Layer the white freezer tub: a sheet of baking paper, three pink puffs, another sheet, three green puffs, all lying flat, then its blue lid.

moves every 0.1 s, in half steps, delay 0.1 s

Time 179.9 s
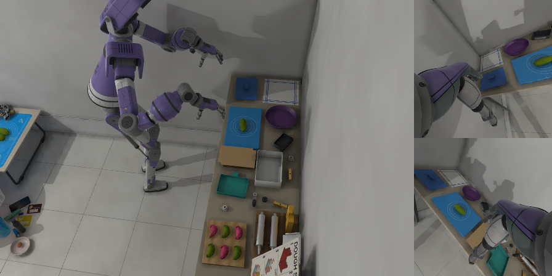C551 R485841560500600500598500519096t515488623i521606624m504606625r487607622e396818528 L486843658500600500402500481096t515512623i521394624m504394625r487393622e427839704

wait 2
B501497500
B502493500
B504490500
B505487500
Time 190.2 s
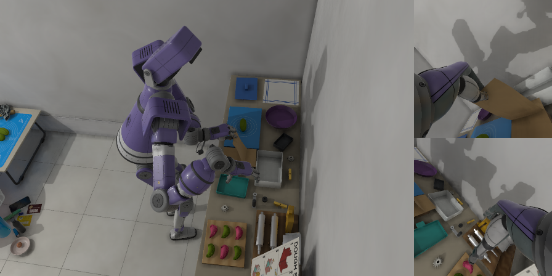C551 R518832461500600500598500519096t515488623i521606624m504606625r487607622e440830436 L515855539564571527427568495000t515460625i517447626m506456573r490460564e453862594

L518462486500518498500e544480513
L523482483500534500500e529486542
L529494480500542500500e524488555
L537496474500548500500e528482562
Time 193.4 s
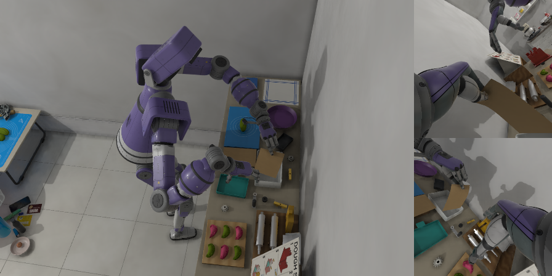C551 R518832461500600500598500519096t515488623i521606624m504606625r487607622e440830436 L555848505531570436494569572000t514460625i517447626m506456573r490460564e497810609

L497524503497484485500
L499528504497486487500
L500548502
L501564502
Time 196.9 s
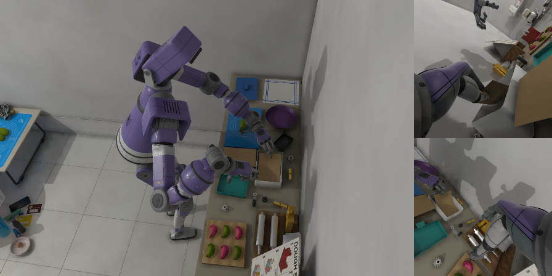C551 R518832461500600500598500519085t515496624i523594625m506598625r490541566e440830436 L558887530543566438493571570000t515461625i516446626m506456573r490460565e484836611

Rt500512500i500488500m500488500 Li499493500r500500501
Rt500512500i500487500m500488500
Rt500512500i500489500m500488500
Rt500510500i500495500m500490500
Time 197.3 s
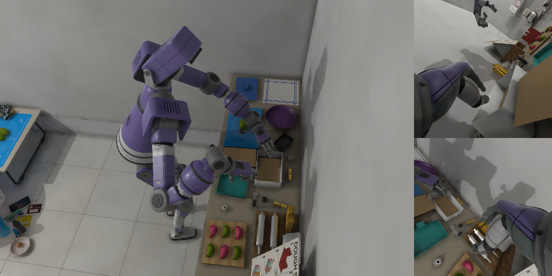C551 R518832461500600500598500519051t515512624i524577625m506581625r490541566e440830436 L558887530543566438493571570004t514467624i516439626m506456575r490460566e484836611

Rt500503500i500498500m500495500
Rt500503500i500499500m500497500
Rt500501500i500498500
Rt500506499i500496499m500496499r500500498
Rt500501500i500499500m500499500r500500499 L501500506
Ri500501500m500501500 L503500521
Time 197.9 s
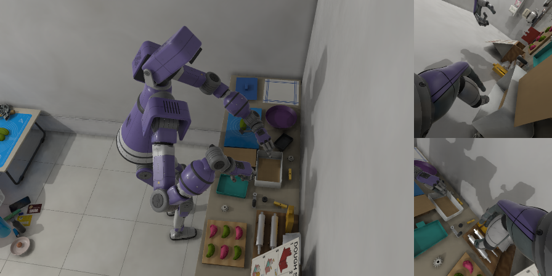C551 R518832461500600500598500519037t515520624i524572625m506573625r490541565e440830436 L558887530543566438493571570004t515467624i515439626m506456575r490460566e484836611

Rr500500501 L506498534
L507498541
R499510494500502500500i500501500 L506494536504498499500
R499528485500504500500 L504486526513498499500
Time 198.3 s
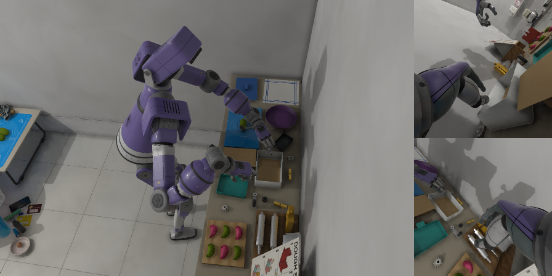C551 R518832461500600500598500519040t515519624i524574625m506575625r490541566e439830436 L559886538543566439493570571004t515467624i515439626m506456575r490460566e484834616

R497556470500506500500 L501474515525498500500
R497588454500508500500 L498464508539496499500
R495606445500512500500 L481466510532502505500
R494612441500514500500 L457476515510512517500
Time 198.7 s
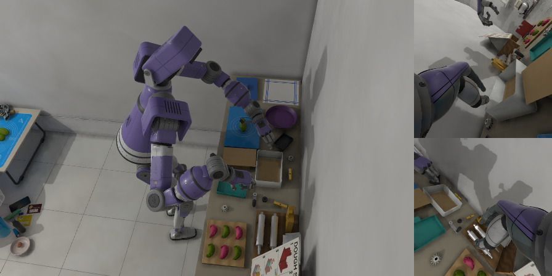C551 R517847453500600500599500514040t515519624i524574625m506575625r490541566e430839443 L559881541545577454492554584004t514467624i515439626m506456575r490460566e488821627

R494616439498512500500 L433486521494520527500
R494616439498512500500 L410488526485528536500
R495612445498512500500 L399490527482532539500
R495612453498512500500 L395490528482532541500
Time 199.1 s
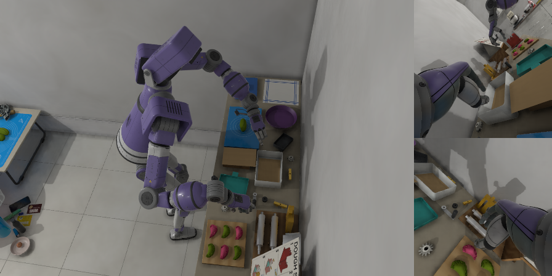C551 R516872440499600501600500504041t515519624i524574625m506575625r490541566e422845451 L542878546520582446494556582004t515467624i515439626m506456575r490460566e486815635

R498594467 L411492522485528536500
R500570484 L439494514490520526500
R501542494500502498500 L467498509492512515500
L485500503
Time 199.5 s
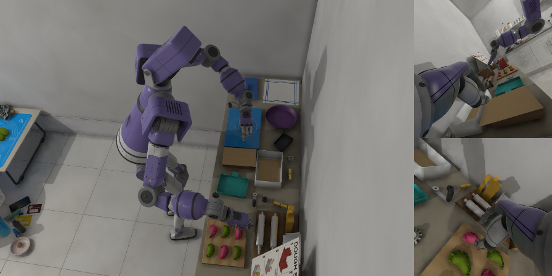C551 R515891434500600500600500500041t515519624i524574625m506575625r490541566e421849455 L524876550492578437494562578004t515467624i515439626m506456575r490460566e485814639

R500502500
R500500500
L500500500
R500506500
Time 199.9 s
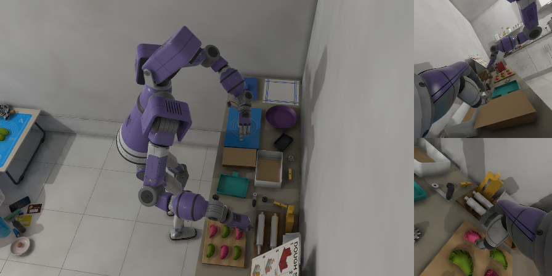C551 R515891434500600500600500499041t515519624i524574625m506575625r490541566e421849455 L523876550490577437494563577004t515467624i515439626m506456575r490460566e485814639

R500516500
R500524498
R500530498
R498530500
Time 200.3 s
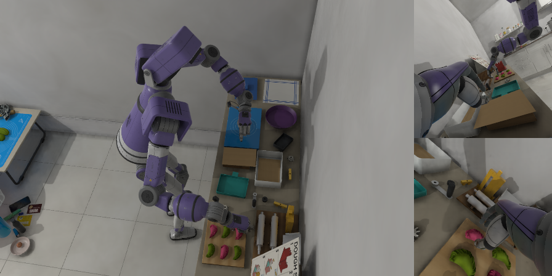C551 R515895434500600500600500499041t515519624i524574625m506575625r490541566e421850456 L523876550490577437494563577004t515467624i515439626m506456575r490460566e485814639

R498524500
R500520500
R502516500
R500512500
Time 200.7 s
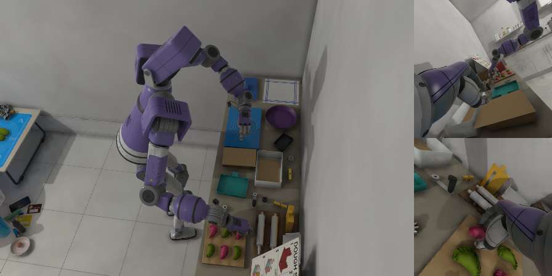C551 R515901434500600500600500499041t515519624i524574625m506575625r490541566e422851457 L523876550490577437494563577004t515467624i515439626m506456575r490460566e485814639

Rt500501500
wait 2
R500504500t500506500i500495500m500495500
R500502500t500511500i500489500m500489500
Rt500512500i500489500m500489500
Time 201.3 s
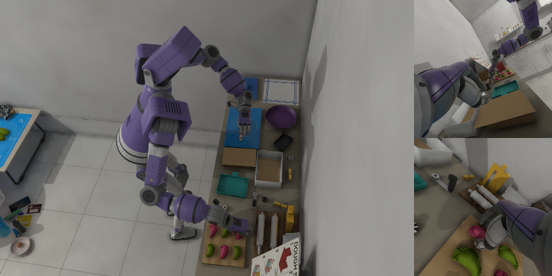C551 R515901434500600500600500499037t515520625i524572625m506572625r490541566e422851457 L523876550490577436494563577004t515467624i515439626m506456575r490460566e485814639

R500502500t500503500i499500500m500499500r500500499
Rt500504499i499500500m500500499r500500498
Rt500504499i500499500m500499500
hold
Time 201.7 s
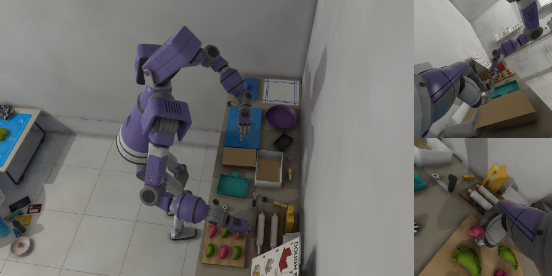C551 R515901434500600500600500499024t515527624i523566625m506566625r490541564e422851457 L523876550490577437494563577004t515467624i515439626m506456575r490460566e485814639

Rr500500499
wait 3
Rt500503500
hold
Ri500499500r500500499
R500500500i500498499m500498499
R500492500t500503499
R500478500
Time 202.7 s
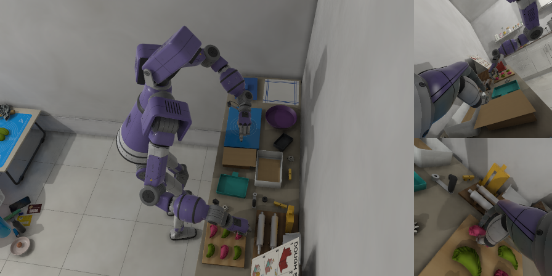C551 R515901434500600500600500499020t515529624i524564625m506564625r490541563e422851457 L523876550490577437494563577004t515467624i515439626m506456575r490460566e485814639

R500458500i500499500m500499500
R501444502
R506432510500496502500
R513432522500490502500e513486480
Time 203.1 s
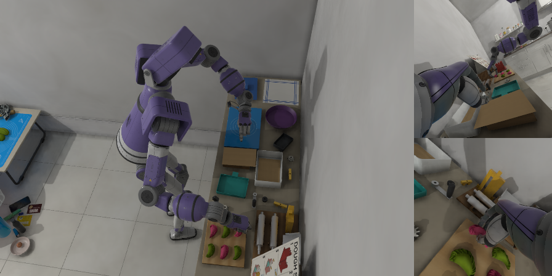C551 R515891434500600500600500500018t515530624i524563625m506563625r490541563e421848454 L523876550490577437494563577004t515467624i515439626m506456575r490460566e485814639

R530452546498474501500
R546476575498456501500
R558492592497446503500
R564498602499442504500
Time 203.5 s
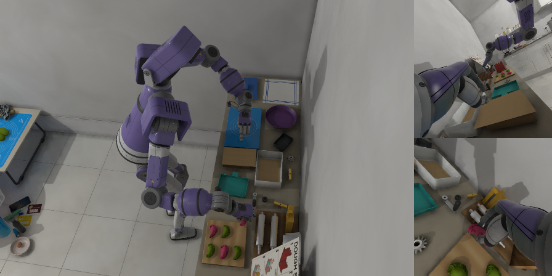C551 R523882447499600498597501523018t515530624i524563625m506563625r490541563e431845448 L523876550490577437494563577004t515467624i515439626m506456575r490460566e484814639

R565500606499440504500
R563500606497440503500
R563500606497442503500e607494507
R565500606499440504500e613502525
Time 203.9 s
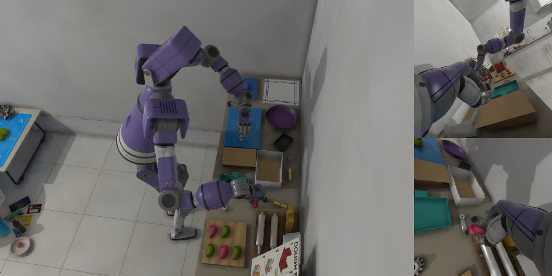C551 R537882469497600494577506563018t515530624i524563625m506563625r490541563e452842446 L523876550490577437494563577004t515467624i515439626m506456575r490460566e485814639

R566500604500442502500e616502540
R564500604498442501500e614502556
R561498599498444501500
R554500591500450502500
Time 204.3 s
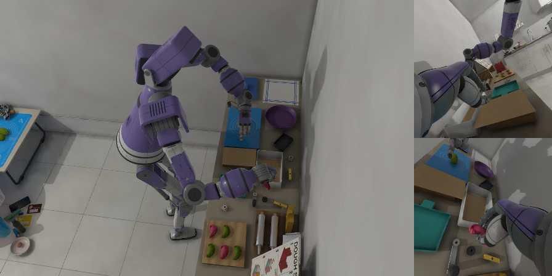C551 R550882492497600491542509590017t515530624i524563625m506563625r490541563e477842458 L523876550490577437494563577004t515467624i515439626m506456575r490460566e485814639

R543502572500460502500
R528508548498470501500
R516516526500484500500
R507520514
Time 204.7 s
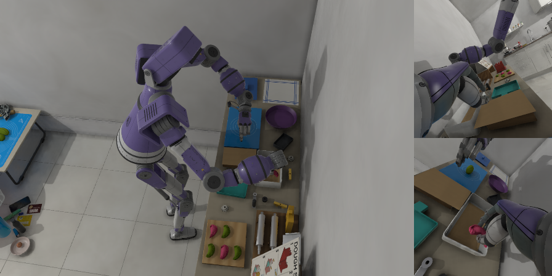C551 R558883505498599489517511598017t515530624i524563625m506563625r490541563e489840467 L523876550490577437494563577004t515467624i515439626m506456575r490460566e485814639

R503514505
hold
hold
hold
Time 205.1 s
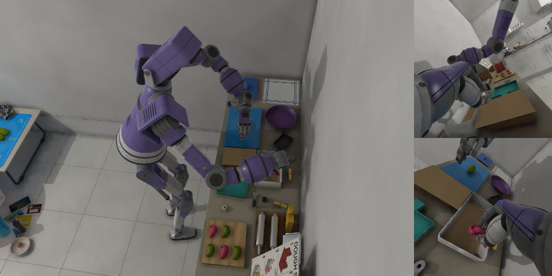C551 R559886507498599490515510598017t515530624i524563625m506563625r490541563e490841469 L523876550490577437494563577004t515467624i515439626m506456575r490460566e485814639

R500514500
R500528500
R500546500
R500554500
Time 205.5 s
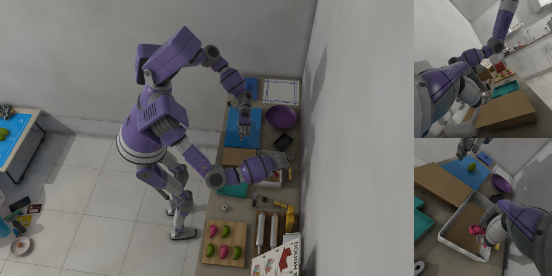C551 R560890507498599490515510598017t515530624i524563625m506563625r490541563e489841470 L523876550490577437494563577004t515467624i515439626m506456575r490460566e485814639

R500550500
R500538500
R500528500
R500520500
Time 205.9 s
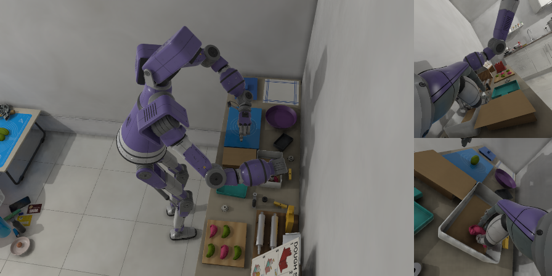C551 R559901507498599490515510598017t515530624i524563625m506563625r490541563e489844473 L523876550490577437494563577004t515467624i515439626m506456575r490460566e485814639

R500512500
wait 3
Ri500501500m500501500
Rt500497500i500503500m500503500r500500502
Rt500494501i500506501m500506501r500500503
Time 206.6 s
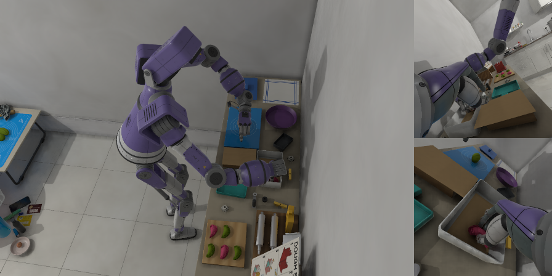C551 R559902507498599490515510598018t515531624i524563625m506563625r490541563e489844474 L523876550490577437494563577004t515467624i515439626m506456575r490460566e485814639

Rt500493501i500506501m500506501
Ri500504500m500504500
hold
hold
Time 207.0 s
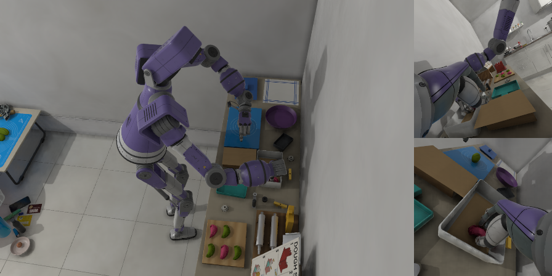C551 R559902507498599490515510598030t515524625i524569626m506569626r490541565e489844474 L523876550490577437494563577004t515467624i515439626m506456575r490460566e485814639

hold
R500490500
R500474500
R500450500
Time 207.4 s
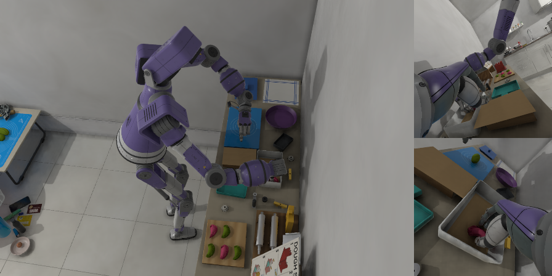C551 R559899507498599490515510598031t515524625i524570625m506570625r490541566e489844473 L523876550490577437494563577004t515467624i515439626m506456575r490460566e485814639

R500422500
R488418489500508500500
R467436467500522498500
R440468442502536499500
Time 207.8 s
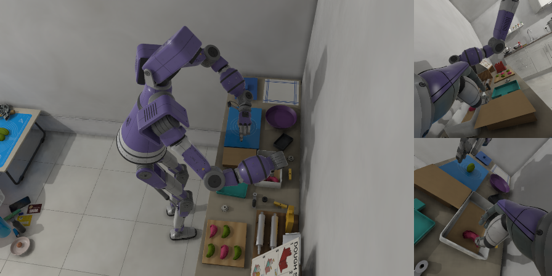C551 R556884504499599490523510597031t515524625i524570625m506570625r490541566e485842465 L523876550490577436494563577004t515467624i515439626m506456575r490460566e485814639

R418488423502550499500
R406498412502558499500e363502418
R404502411505558497500e355496435
R404504409505560497500e349494454
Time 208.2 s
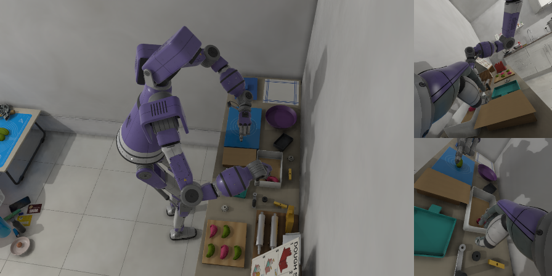C551 R537882486498600493559507580031t515524625i524570625m506570625r490541566e457842447 L523876550490577436494563577004t515467624i515439626m506456575r490460566e485814639

R402504409502560499500e350498481
R404504409502560499500e352504508
R405504407500560498500e359508530
R401504405500562498500
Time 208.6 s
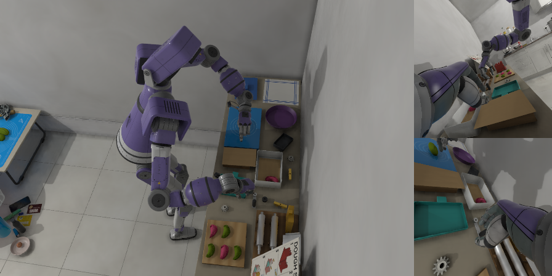C551 R516882466498600497589503546031t515524625i524570625m506570625r490541566e424843448 L523876550490577436494563577004t515467624i515439626m506456575r490460566e484814639

R403504407500560498500
R401506407502560499500
R404506409502560499500
R416512420500554500500
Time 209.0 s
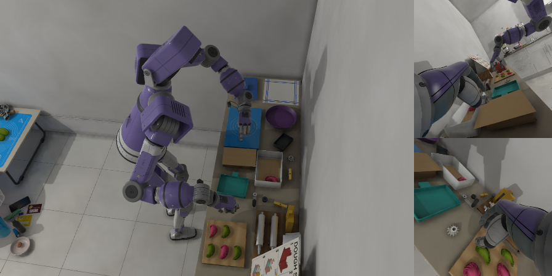C551 R495882446500600500600500502031t515523625i524570625m506570625r490541566e400842461 L523876550490577436494563577004t515467624i515439626m506456575r490460566e485814639

R441522445500538500500
R461536464500524500500
R481544483500510500500
R493536494
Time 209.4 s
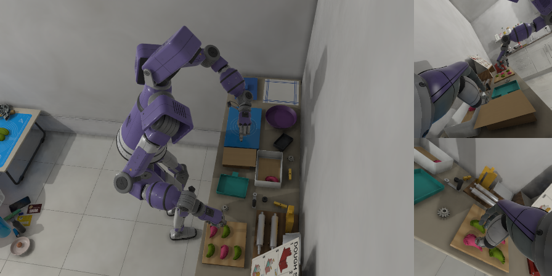C551 R486888438500600500599500483031t515523625i524570625m506570625r490541566e394843468 L523876550490577436494563577004t515467624i515439626m506456575r490460566e485814639

R499516498
hold
hold
R499516498t500498500i500502500m500502500
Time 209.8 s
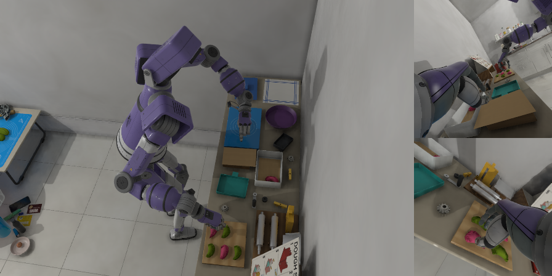C551 R486891438500600500598500483031t515523625i524570625m506570625r490541566e394844469 L523876550490577437494563577004t515467624i515439626m506456575r490460566e485814639

R497530493t500496500i500504500m500504500
R497534493i500504500e507514512
R499532498e507514514
R500526500
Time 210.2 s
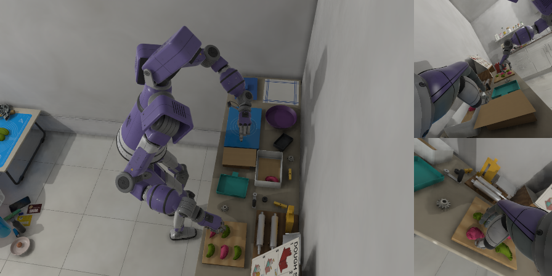C551 R486898437500600500598500483039t515520625i524574625m506574625r490541566e396846471 L523876550490577437494563577004t515467624i515439626m506456575r490460566e485814639

R500522500
R500514500
hold
hold
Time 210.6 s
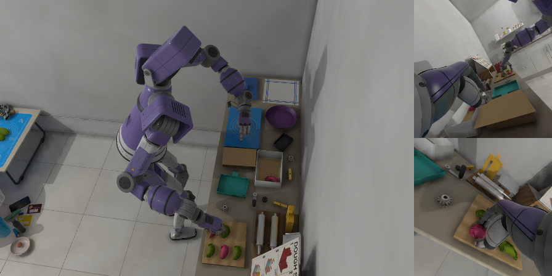C551 R486901437500600500599500483040t515519625i524574625m506574625r490541566e396847472 L523876550490577437494563577004t515467624i515439626m506456575r490460566e484814639

Rt500507500i500495500m500495500
Rt500512500i500489500m500489500
Rt500504499i500499500m500499500
Rt501505499i499500500m500500499r500500499
Rt501505499i499499500m500499500
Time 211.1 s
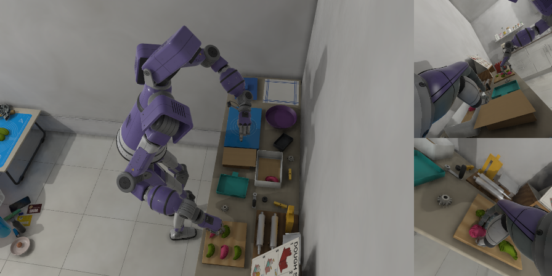C551 R486901437500600500599500483029t515525624i524569625m506569625r490541565e396847472 L523876550490577437494563577004t515467624i515439626m506456575r490460566e485814639

Rm500497500r500500498
Ri500498500
Rt500502500
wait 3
Rt500502500i500498500m500499500
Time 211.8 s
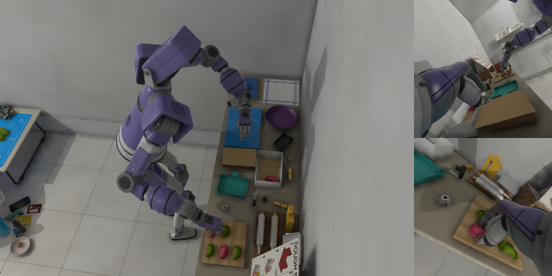C551 R486901437500600500599500483022t515529624i524568626m506566625r490541563e396847472 L523876550490577437494563577004t515467624i515439626m506456575r490460566e485814639

Rr500500499
hold
Rm500499500
R500500500
R500490500
R500476500t500503499i500498499
R500454500m500499499
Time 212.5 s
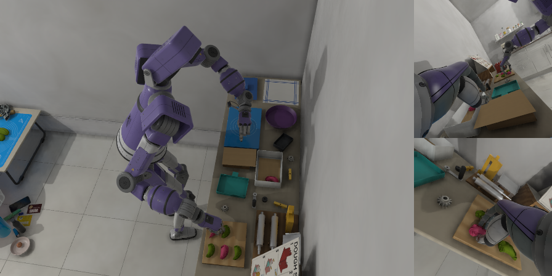C551 R486899437500600500598500483021t515530624i524567626m506565625r490541563e396846472 L523876550490577437494563577004t515467624i515439626m506456575r490460566e485814639

R502438500m500499500
R510432511500496500500i500499500
R521432525500488500500
R541456553500472500500
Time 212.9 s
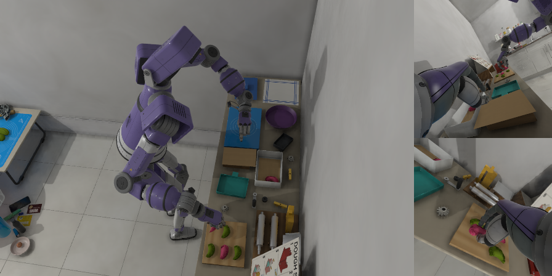C551 R488884439500600500599500487018t515532624i524565625m506565625r490541563e395842466 L523876550490577437494563577004t515467624i515439626m506456575r490460566e485814639

R562482578502456500500
R575496590502448500500
R582498598500444500500
R580500597500446500500e592512452
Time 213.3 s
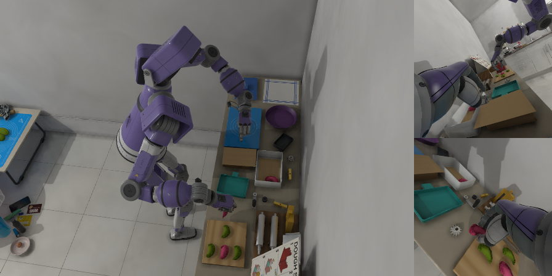C551 R503882458500600500597500523018t515532624i524565625m506565625r490541563e407842455 L523876550490577437494563577004t515467624i515439626m506456575r490460566e485814639

R581500599500444500500e605512457
R579500599502446499500
R580498597502446499500
R581500599502446500500
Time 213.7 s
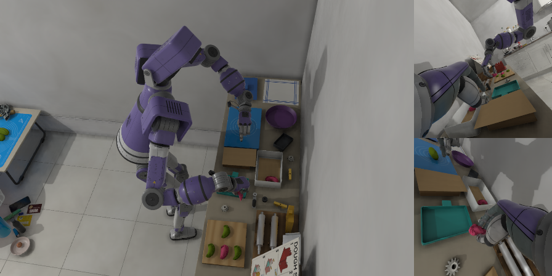C551 R521882480500600500579500561018t515532624i524565625m506565625r490541563e432844447 L523876550490577437494563577004t515467624i515439626m506456575r490460566e485814639

R583500600500444500500e639502502
R580500597502446499500e633510530
R581498599502446499500e632514550
R580498597502446499500e628512567
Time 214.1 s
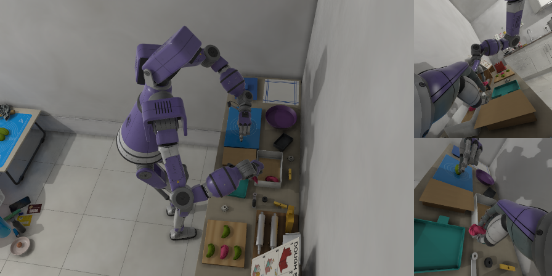C551 R536882499499600499552501585018t515532624i524565625m506565625r490541563e455844449 L523876550490577437494563577004t515467624i515439626m506456575r490460566e485814639

R575498592502450499500
R559502574502460499500
R539508550500470498500
R524516530500482498500
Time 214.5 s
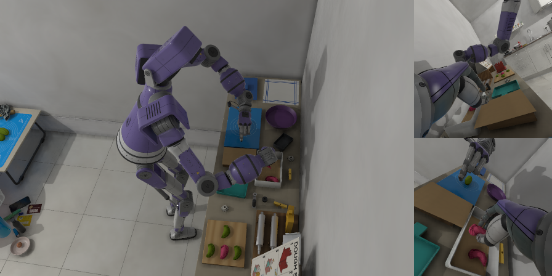C551 R551883518499600500518500598018t515532624i524565625m506565625r490541563e483845467 L523876550490577437494563577004t515467624i515439626m506456575r490460566e485814639

R513520515
R504514507
hold
R500500500
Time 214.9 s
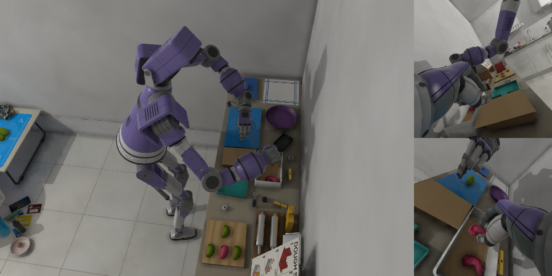C551 R553886520500600500515500599018t515532624i524565625m506565625r490541563e485845469 L523876550490577437494563577004t515467624i515439626m506456575r490460566e485814639

hold
R500502500
R500514500
R500528500
R500546500
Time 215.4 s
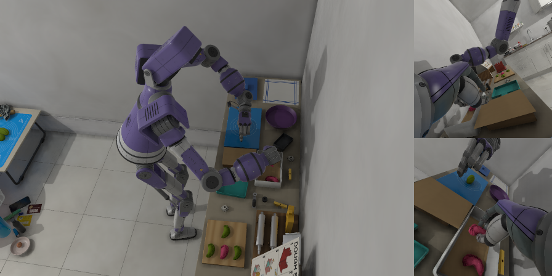C551 R553888520500600500516500599018t515532624i524565625m506565625r490541563e484845469 L523876550490577437494563577004t515467624i515439626m506456575r490460566e485814639

R500556500
R500550500
R500540500
R500528500
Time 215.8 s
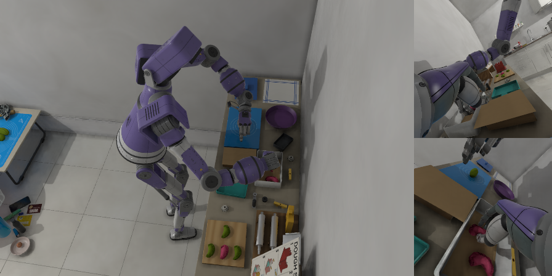C551 R553899520500600500516500599018t515532624i524565625m506565625r490541563e483848472 L523876550490577437494563577004t515467624i515439626m506456575r490460566e485814639

R498520500
R500512500
hold
hold
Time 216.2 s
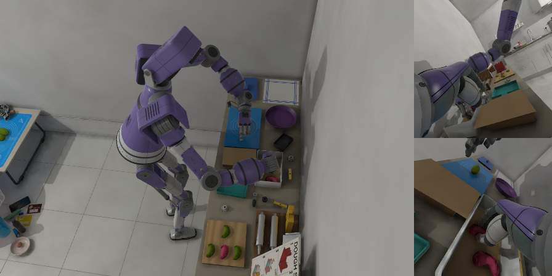C551 R553902520500600500516500599018t515532624i524565625m506565625r490541563e483849473 L523876550490577437494563577004t515467624i515439626m506456575r490460566e485814639

hold
Rt500499500
Rt500496501i500502500m500502500r500500502
Rt500493501i500504500m500505500r500500503
Rt500493500i500505500m500505500
Rt500495500r500500502
hold
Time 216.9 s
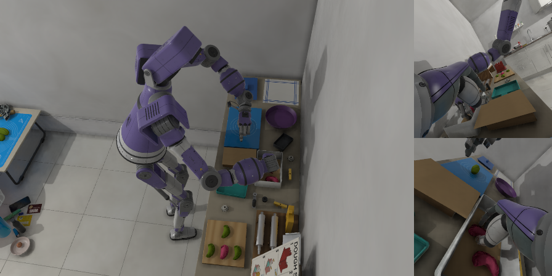C551 R553902520500600500516500599029t515525624i524569625m506569625r490541565e483849473 L523876550490577437494563577004t515467624i515439626m506456575r490460566e485814639

R500490500
R500476500
R500452500
R500426500
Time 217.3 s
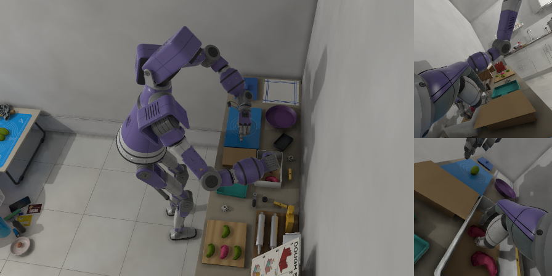C551 R553899520500600500516500599031t515524624i524570625m506570625r490541566e483848472 L523876550490577437494563577004t515467624i515439626m506456575r490460566e485814639

R495420488500504500500
R483432469500512500500
R469458441500524502500
R453480411501538502500
